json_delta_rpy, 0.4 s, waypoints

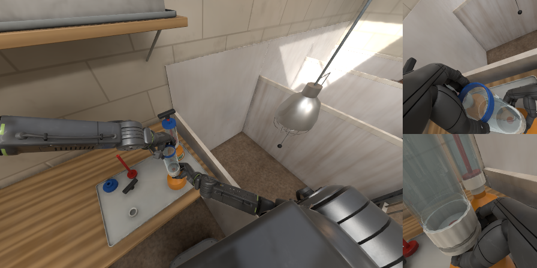R 478 -47 944, 40 81 -44, 90 -44 1, 34, tips 13 10 104, 18 57 105, 3 57 105, -10 61 102, -23 61 91. L 475 -42 1127, -1 0 -100, -62 79 1, 51, tips 13 -7 105, 18 -71 105, 3 -70 105, -11 -63 102, -23 -65 92. Base. Camera 125 -33 1571, 62 -28 -73, -41 -91 0

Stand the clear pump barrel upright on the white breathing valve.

{"right": {"position": {"x": 1.0, "y": -1.0, "z": -0.4}, "rotation": {"roll": 0.3, "pitch": 0.1, "yaw": 0.0}, "grip": 0.24, "thumb": {"thumb_x": 1.2, "thumb_y": 35.4, "thumb_z": -10.1}, "index": {"index_x": -0.8, "index_y": -15.6, "index_z": -5.1}, "middle": {"middle_x": 0.6, "middle_y": -9.5, "middle_z": -3.7}, "ring": {"ring_x": -0.4, "ring_y": -5.1, "ring_z": -0.9}, "little": {"little_x": -1.3, "little_y": -2.7, "little_z": 0.0}}, "left": {"position": {"x": 4.5, "y": -2.7, "z": -1.4}, "rotation": {"roll": -0.5, "pitch": -0.2, "yaw": -39.5}, "grip": 0.45, "thumb": {"thumb_x": 1.3, "thumb_y": -35.5, "thumb_z": -9.0}, "index": {"index_x": -0.3, "index_y": 22.4, "index_z": -3.1}, "middle": {"middle_x": 0.4, "middle_y": 14.8, "middle_z": -3.1}, "ring": {"ring_x": 0.0, "ring_y": 0.2, "ring_z": 0.0}, "little": {"little_x": 0.0, "little_y": 0.1, "little_z": 0.0}}}
